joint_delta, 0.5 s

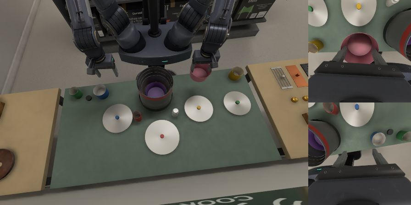R joints -43 10 -44 120 -17 55 9, 352 -238 237, 0 0 -100, 1 -100 0, 79. L joints -35 7 -36 129 -23 47 15, 317 240 202, 0 1 -100, 0 -100 -1, 78. Torso joints 545. Base. Camera 773 17 831, -40 -3 -92, 1 100 -4

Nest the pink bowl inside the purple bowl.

L387557606375571630648502 B500500500
